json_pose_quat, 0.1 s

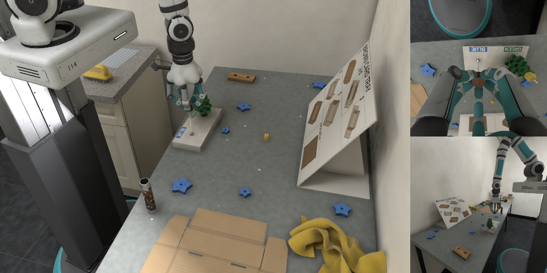R 306 213 951, 0 0 -100, 73 68 0, 22, tips 0 -19 146, 18 -5 146, 11 15 146, -11 16 145, -18 -6 146. Base. Camera 818 -552 1568, -40 66 -64, 88 46 -7
{"arm": {"position": [0.306, 0.213, 0.951], "rotation": [0.001, -0.399, -0.917, 0.000], "gripper": 0.022, "thumb": [0.000, -0.019, 0.146], "index": [0.018, -0.005, 0.146], "middle": [0.011, 0.015, 0.146], "ring": [-0.011, 0.016, 0.145], "little": [-0.018, -0.006, 0.146]}, "base": [0.000, 0.000, 0.000]}

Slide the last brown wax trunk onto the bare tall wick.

{"arm": {"position": [0.307, 0.213, 0.918], "gripper": 0.007, "thumb": [0.000, -0.016, 0.144], "index": [0.012, -0.003, 0.144], "middle": [0.007, 0.011, 0.143], "ring": [-0.008, 0.012, 0.143], "little": [-0.012, -0.004, 0.143]}}
